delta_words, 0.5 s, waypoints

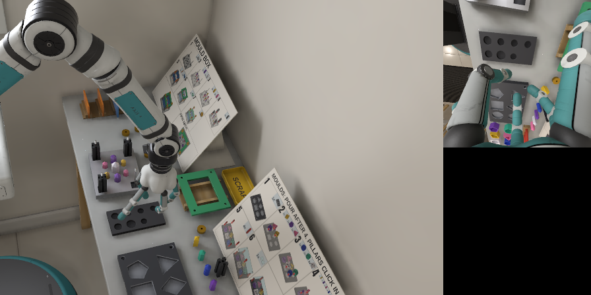R -9 1197 900, -5 100 -2, 88 4 -47, 41, tips 0 -29 146, 113 -37 129, 17 23 146, -16 23 146, -112 -36 130. Base. Camera 1335, 11 72 68, 99 -15 0

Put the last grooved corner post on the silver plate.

R right 122 down 17 near 81 tipaway 1 ccw 31 tipleft 3 open 1t500499500i499500500m500500500r500500500l499500499 B500500500
